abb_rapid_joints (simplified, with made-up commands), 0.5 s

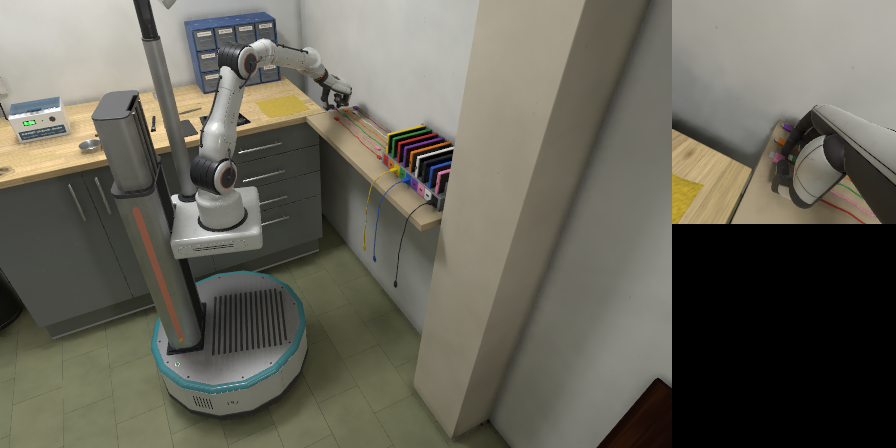R joints -50 25 86 -38 39 46, 559 543 923, 0 16 -99, 96 26 4, 0, tips 25 50 155, 26 82 157, 9 63 93, -14 60 83, -31 58 75. Torso joints 394. Base. Camera 232 -1282 1728, 14 78 -61, 98 -18 -1
MoveAbsJ [-50.0,25.4,86.2,-38.3,39.4,46.1], v10, fine, tool0;
g_MoveTo 0.4;
Set_thumb [24.6,50.4,154.7];
Set_index [25.9,81.6,157.2];
Set_middle [9.4,62.6,93.1];
Set_ring [-14.1,59.6,82.6];
Set_little [-30.6,58.3,75.0];
Set_torso [394.4];
Set_base [0.0,0.0,0.0];

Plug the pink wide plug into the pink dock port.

MoveAbsJ [-50.0,25.2,85.9,-38.1,39.9,45.7], v10, fine, tool0;
g_MoveTo 0.0;
Set_thumb [26.6,65.4,147.9];
Set_index [28.6,67.4,149.6];
Set_middle [9.4,62.6,93.7];
Set_ring [-14.2,59.7,82.7];
Set_little [-30.5,57.8,76.0];
Set_base [0.2,0.1,0.0];
